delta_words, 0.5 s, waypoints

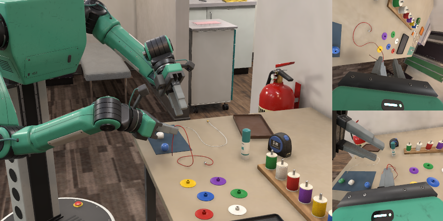R 16 486 1120, 82 40 40, 44 0 -90, 0. L 39 433 1154, 31 70 -65, 28 -72 -64, 31. Camera 1480, 0 36 93, 100 1 0

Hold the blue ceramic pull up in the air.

R right 0 L left 6 down 18 away 36 tipaway 6 cw 27 tipright 14 open 9
